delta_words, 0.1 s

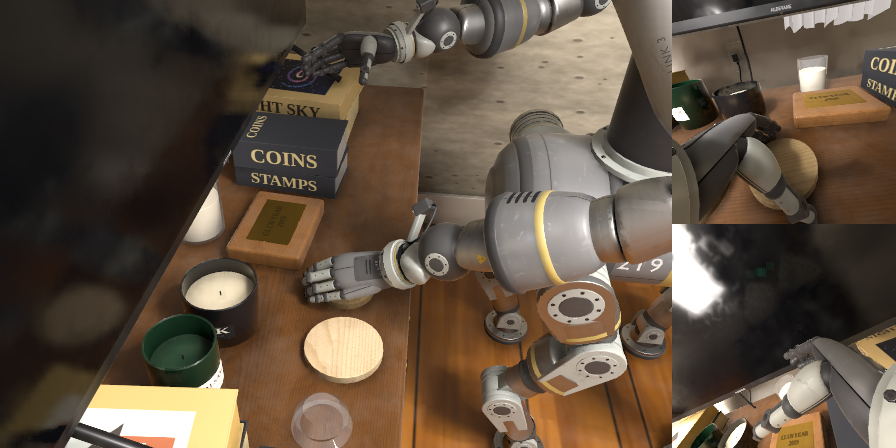R -2 393 885, -48 25 -84, -88 -10 47, 81, tips 13 -10 103, 18 89 104, 3 90 105, -11 90 102, -24 88 86. L 12 628 671, -17 83 53, 98 11 14, 81, tips 12 16 100, 18 -96 100, 4 -96 102, -11 -96 99, -23 -93 82. Camera 643, 0 62 79, 100 0 0

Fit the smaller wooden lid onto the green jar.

R right 0 L right 0t500490504i500509504m500510503r500510503l500511507
